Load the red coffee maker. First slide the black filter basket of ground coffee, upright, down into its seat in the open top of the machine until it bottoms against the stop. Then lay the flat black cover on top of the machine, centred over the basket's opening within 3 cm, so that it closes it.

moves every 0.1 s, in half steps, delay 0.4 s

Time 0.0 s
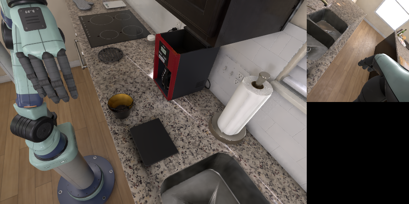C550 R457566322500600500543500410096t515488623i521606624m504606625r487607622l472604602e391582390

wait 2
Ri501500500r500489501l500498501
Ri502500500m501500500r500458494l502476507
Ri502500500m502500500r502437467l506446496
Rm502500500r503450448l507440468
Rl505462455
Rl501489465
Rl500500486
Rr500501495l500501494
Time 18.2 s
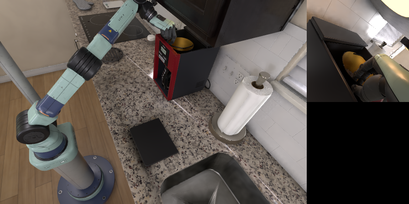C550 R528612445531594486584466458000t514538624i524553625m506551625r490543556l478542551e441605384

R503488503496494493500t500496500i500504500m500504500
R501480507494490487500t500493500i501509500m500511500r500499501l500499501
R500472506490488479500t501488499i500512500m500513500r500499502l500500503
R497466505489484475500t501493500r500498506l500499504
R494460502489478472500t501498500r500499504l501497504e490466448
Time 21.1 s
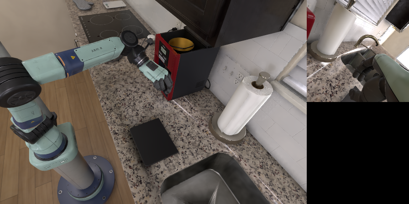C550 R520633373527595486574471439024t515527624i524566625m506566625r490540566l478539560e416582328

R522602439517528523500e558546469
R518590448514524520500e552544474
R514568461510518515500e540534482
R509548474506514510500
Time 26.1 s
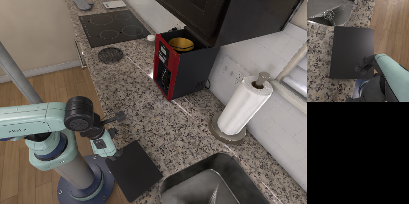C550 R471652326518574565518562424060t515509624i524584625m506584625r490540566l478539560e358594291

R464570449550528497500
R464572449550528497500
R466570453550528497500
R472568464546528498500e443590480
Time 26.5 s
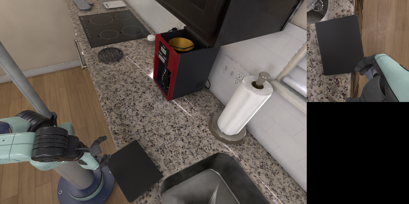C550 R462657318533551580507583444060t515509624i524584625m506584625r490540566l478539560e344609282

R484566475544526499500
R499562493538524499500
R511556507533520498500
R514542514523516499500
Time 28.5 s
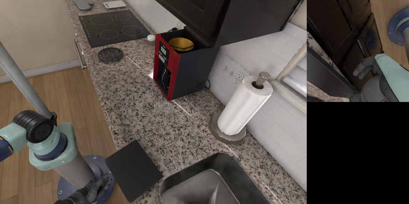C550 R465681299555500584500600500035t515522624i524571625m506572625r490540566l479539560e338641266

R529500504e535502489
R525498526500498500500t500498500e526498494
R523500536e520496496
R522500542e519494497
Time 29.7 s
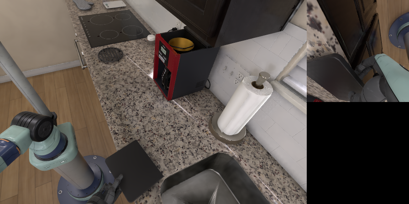C550 R479681300546500589500600500033t515522624i524571626m506571625r490540566l479539560e357644259

Rt500505500i500494500m500494500
Rt500504500i500494500m500494500
Rt500504500i500494500m500494500
Rt500504500i500493499m500494499
Rt500504500i500493499m500494499
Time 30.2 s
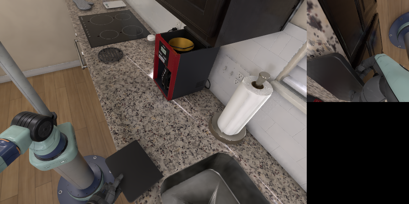C550 R479681300546500589500600500024t515527624i524566626m506566626r490540566l479539560e357644259

Rt500499500i500499500m500495500
Rt501507498i499497499m500498499r500500499l500500499
Rt502521493i498491496m499493496r500500497l500500497
Rt504532487i497485494m499488493l501500497
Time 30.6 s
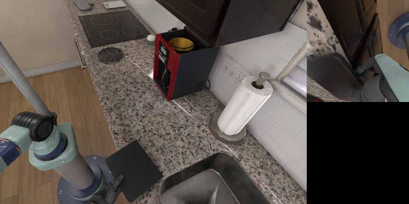C550 R479681300546500589500600500014t515530624i524559626m506560625r490540566l479539560e357644259

Rt504532486i497484493m499486492r500500497
Rt504532486i497483493m499485492r500500497l501501497
Rr500500497
Rr500500497l500500498
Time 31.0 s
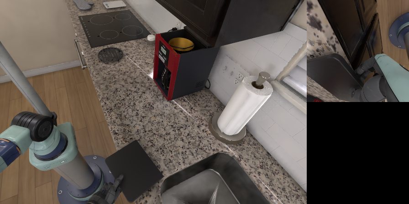C550 R479681300546500589500600500011t515532624i524558625m506558625r490540564l478539558e357644259

Rr500500497l500500498
hold
Ri496483493r500501498l500501498
hold
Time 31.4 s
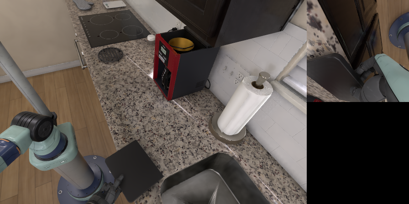C550 R479681300546500589500600500010t515533624i524558625m505558625r490540561l479540555e357644259

hold
R500494500500502500500r499501499l500501499
R498488501503506500500
R500476503503512500500
R498466504506518500500t503532486r500501499
R500450513506520500500e470476515
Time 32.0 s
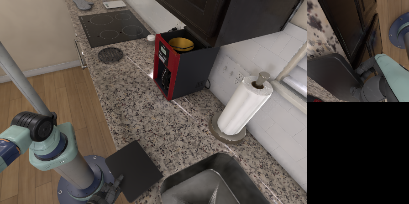C550 R479681300546500589500600500010t515533624i524558625m504558625r490541558l479541552e357643259

R504440523507520499500
R508426538507518499500
R513418552506516498500
R517412567e505442522
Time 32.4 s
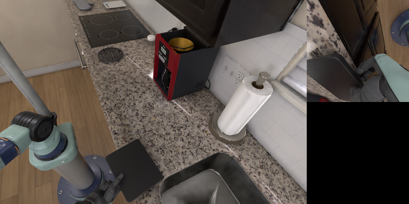C550 R479675301554498584500600503010t515533624i524558625m504558625r490542557l478542551e353640261

R522408578502504499500e517442520
R524406584e528440521
R525404589e532438522
R525404589e535436526
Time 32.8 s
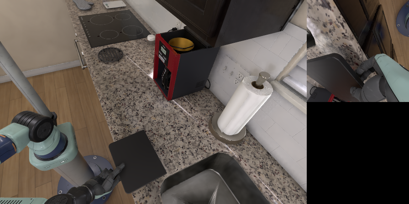C550 R481663307562495578501600506010t515533624i524558625m504558625r490542556l478542551e351634264

R527404590e537438529
R525404589e537438531
R527404590e540440534
R527402587i496482492r500501499l500500499e540440537
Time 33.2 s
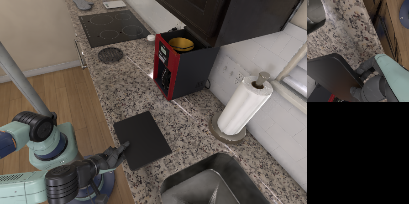C550 R486645324563495578500600506010t515533624i524558625m504558625r490542556l478542551e357619270

R525404589e541440542
R525404589e542442546
R525406589e541444549
R527408590e543446550
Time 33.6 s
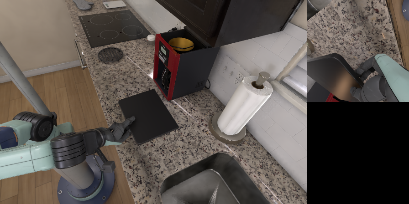C550 R490630338563495578500600506010t515533624i524558625m504558625r490542556l478542551e362610274

R527416590e542448553
R525428591e542452553
R524444593e541456554
R524460593e540462553
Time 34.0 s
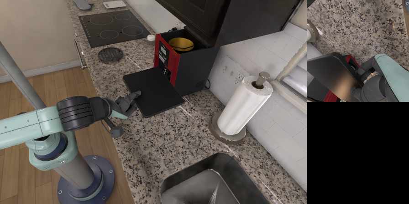C550 R495611356563495578500600506010t514533624i521558625m504557625r490543556l478542551e371597285

R523474596t502531485m501486493e540464553
R523486596e538468554
R522494597e537470555
R522498597e538472557
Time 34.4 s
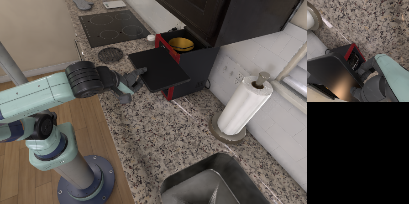C550 R499600373563495578500600506010t514533624i521558625m504557625r490543556l478542551e378589295

R522498597e538472560
R522496597e539474564
R522496597e537476565
R522496594e539480564
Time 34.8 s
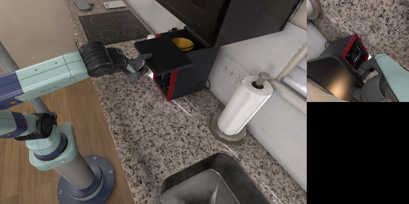C550 R504598390562495578501600506010t514533624i521558625m506558625r490543556l478542551e385583305

R521498590e538486560
R518498579e534490552
R514498566e526490549
R512498548e514492541
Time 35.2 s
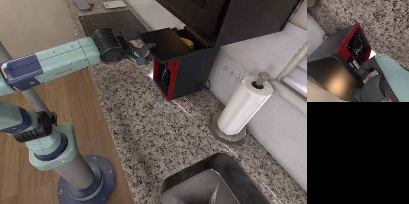C550 R508597407562495578501600506010t514533624i521558625m506558625r490543556l478542551e392579317

R507498533
hold
R501500507
hold
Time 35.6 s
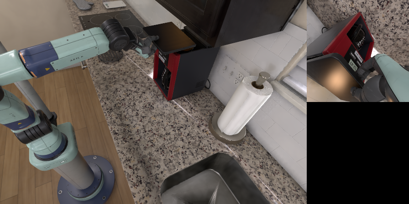C550 R510597420563495578501600506010t514533624i521558625m506558625r490543556l478542551e397577326

hold
hold
R503504500498502501500
R504508499496502501500t502531486
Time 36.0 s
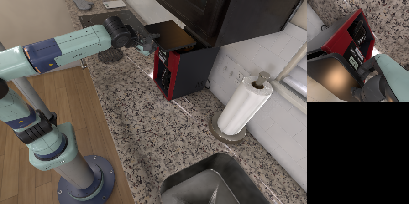C550 R511597422563495578501600506010t514533624i521558625m506558625r490543556l478542551e398576327

R507514502493504501500
R510520502491504502500
R510522505491504502500
R510522502491504502500
R506520500
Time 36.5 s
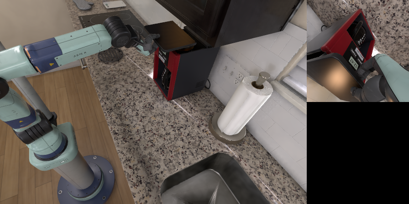C550 R511598422563496577500600505010t514533624i521558625m506558625r490543556l478542551e398576329

R503518500e498496513
R501514502e495496512
R501508502e493496514
hold
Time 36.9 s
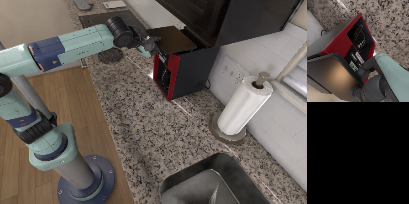C550 R513602422565501576499600499010t514533624i521558625m506558625r490543556l478542551e400576331

R500502500
hold
hold
Rt500516495i500491497m500493497
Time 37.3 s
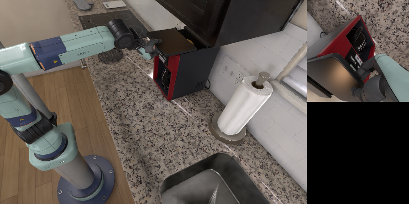C550 R513604423565502576499600499010t514533624i521558625m506558625r490543556l478542551e399576333

Rt501500500i500499500m500499500
Rt500498500i499502500m500502500
Rt500497500i499504500m500504500
Rt500491500i500512500m500512500r500499502l500499501
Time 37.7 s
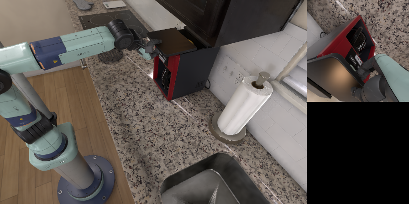C550 R513604423565502576499600499010t514533624i522558625m506558625r490543556l478542551e399575333

Rt501489500i501513500m500513500r500498506l501498505
Rt501493500i502509500m500509500r500498506l501499504
Rt501498500r500497504l501498504
Rr500500504l500499504
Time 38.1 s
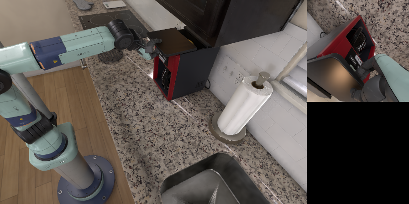C550 R513604423565502576499600499021t514528624i521563626m506563625r490542556l478541551e399575333

hold
R496500498r500501503l500501503
R490500495r500500502l501500502
R480500488
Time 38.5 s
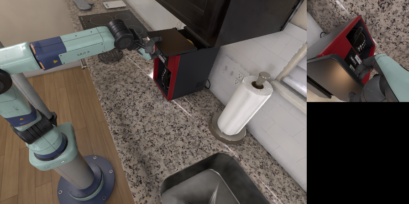C550 R513604423565502576499600499037t515521624i523572626m506572625r490539562l479539556e399575333

R467500483
R459498480
R458498481e436488515
R459496485502500499500e446494504
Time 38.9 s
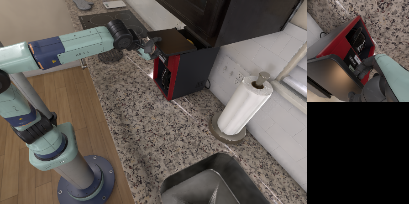C550 R512604422565502576499600499036t515521624i523572626m506572625r490540566l479539559e398575333

R464488491506498495500e460498487
R469480497509496492500
R480470504511496491500
R488468508509496492500
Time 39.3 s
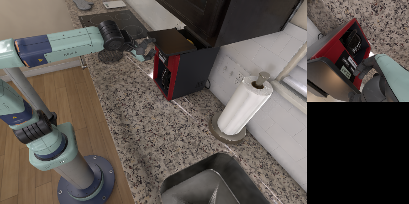C550 R506604419566502575499600499036t515521624i523572626m506572625r490540566l479539560e388573335

R496472508506496495500
R500482503
R500490503
R500496500502500499500
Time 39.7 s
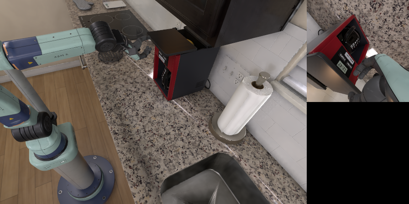C550 R500600419564495577503600504036t515521624i523572626m506572625r490540566l479539560e382573332

hold
hold
hold
R503500503
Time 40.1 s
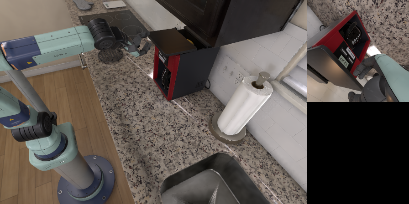C550 R500597420563492577505600506036t515521624i523572626m506572625r490540566l479539560e383574330

R508500506
R517502514
R523502517
R528502521
R532500520
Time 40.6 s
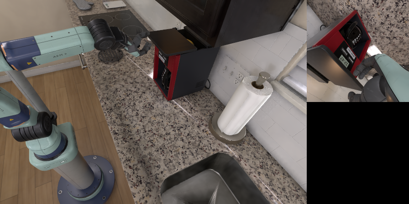C550 R500597419563491577505600507036t515521624i523572626m506572625r490540566l479539560e383574330

R537500521
R538502520
R537502519
R535502517
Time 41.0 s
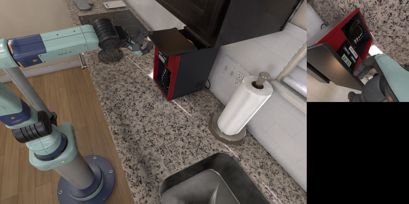C550 R504597422563492577505600506036t515521624i523572626m506572625r490540566l479539560e385573334

R530502514
R525504511
R517502504
R511502501
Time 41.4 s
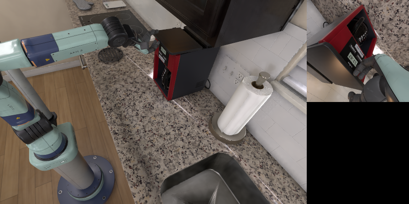C550 R511597426563492577505600507036t515521624i523572626m506572625r490540566l479539560e396575334

R506502495
R506500492
R506500492i501501500
R505500493
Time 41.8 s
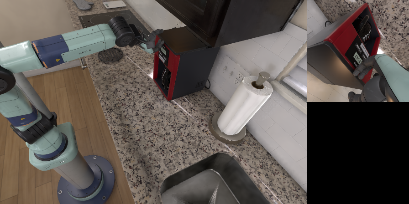C550 R515597428563492577505600506036t515521624i523572626m506572625r490540566l479539560e400576334

R500500494
R498500494i501501500
R486498493i501501500
R479500491
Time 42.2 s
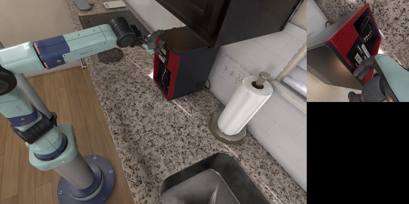C550 R516598427563492577505600506036t515521624i523571625m506572625r490540566l479539560e401576333

R478500490
R482502491i499500500
hold
hold
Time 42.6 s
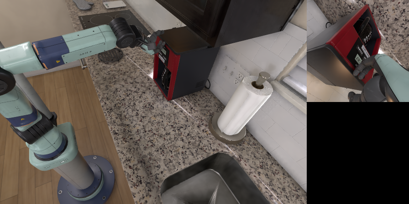C550 R515597426563491577505600507036t515521624i524572625m506572625r490540566l479539560e398575333

hold
hold
hold
R492498496t500488500i500512500m500513500
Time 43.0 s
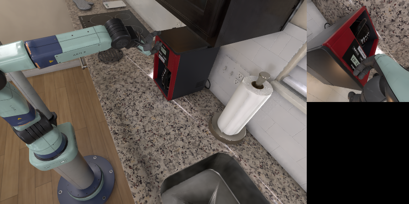C550 R512598424563492577505600507036t515521624i523573625m506572625r490540566l479539560e395575334

R484498490t500476500i500524500m500524500
R469498479t500471500i500528500m500531500
R463500469t500478498
R460502466i500509498e437492506
R466504463t500496499i500503499e455498484
R468502462e471506459
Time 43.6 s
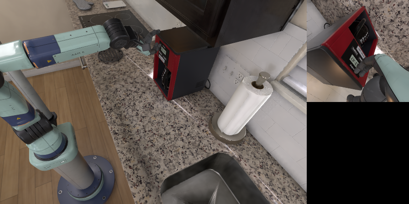C550 R510597423563491577506600507071t515504625i523591626m506590626r490540566l479539560e391574334

R468500459
R458498444i500502499
R449498428
R447496419
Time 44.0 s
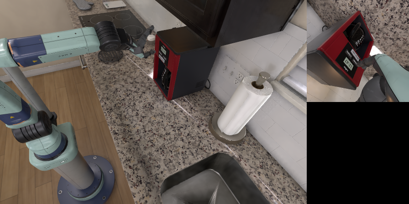C550 R504598417563492577505600506096t515488623i523603625m506606625r490540566l479539560e382573333

R451498426
R463500445
R473500462
R486500480
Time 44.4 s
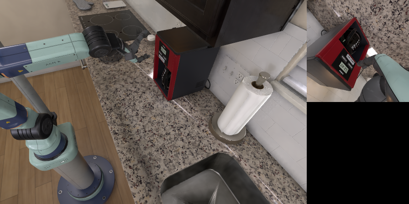C550 R496598407563491577505600507096t515488623i523602625m506606625r490540566l479539560e375577318

hold
hold
hold
hold
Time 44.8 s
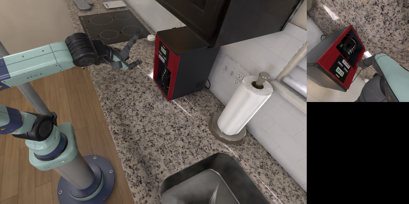C550 R490598397563491577506600507096t515488623i523602626m506606625r490540566l479539560e370580310

hold
hold
hold
hold
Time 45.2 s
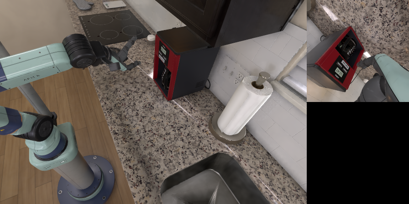C550 R489598396563492577505600507096t515488623i523602626m506606625r490540566l479539560e370580310

hold
hold
hold
hold
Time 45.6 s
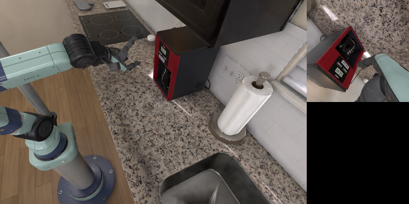C550 R489598397563492577505600507096t515488623i523602626m506606625r490540566l479539560e370580310

hold
hold
hold
hold
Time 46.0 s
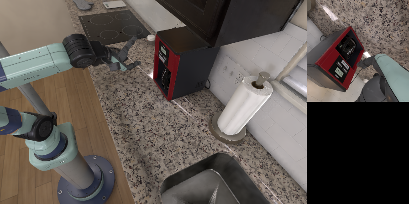C550 R489598397563492577505600507096t515488623i523602626m506606625r490540566l479539560e370580310

done
